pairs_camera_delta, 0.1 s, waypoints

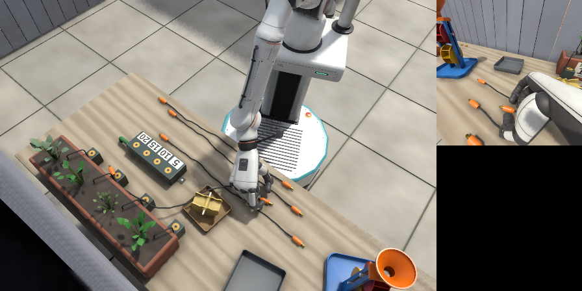R 165 184 1161, 47 67 58, -44 74 -50, 17, tips 24 40 155, 25 93 157, 9 62 105, -14 57 94, -30 56 85. Base. Camera 1086, 1 -55 -83

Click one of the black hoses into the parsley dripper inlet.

position x=-3 y=+9 z=+5 rotation rx=-0.1 ry=-0.6 rz=-0.5 grip=-2 thumb thumb_x=+0 thumb_y=+1 thumb_z=+0 index index_x=+0 index_y=+0 index_z=+0 middle middle_x=+0 middle_y=+0 middle_z=+0 ring ring_x=+0 ring_y=+0 ring_z=+0 little little_x=+0 little_y=+0 little_z=+0 | base forward=+0 left=+0 turn_left=+0.0
